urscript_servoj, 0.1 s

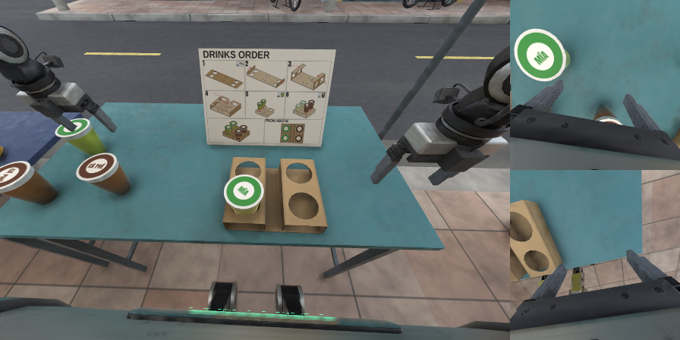R joints 107 76 -103 127 -85 91 -130, 338 -299 167, 0 -1 -100, 1 -100 1, 110. L joints 100 69 -104 75 94 -77 6, 497 480 147, 16 -1 -99, 0 -100 1, 110. Torso joints 377. Base. Head 2 52. Camera 115 3 463, 62 3 -79, 4 -100 0
servoj([1.8719, 1.3237, -1.8054, 2.2135, -1.4904, 1.5816, -2.2663]) # right
rq_move(0) # right
servoj([1.7476, 1.1970, -1.8123, 1.3147, 1.6412, -1.3509, 0.1061]) # left
rq_move(0) # left
set_torso([0.377])
set_base([0.000, 0.000, 0.0000])
set_head([0.0408, 0.9077])

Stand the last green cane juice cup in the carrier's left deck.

servoj([1.8669, 1.3240, -1.8091, 2.2143, -1.4966, 1.5756, -2.2659]) # right
servoj([1.6887, 1.1288, -1.7736, 1.0416, 1.6778, -1.3256, -0.1011]) # left
set_torso([0.379])
set_base([0.000, 0.000, 0.0003])
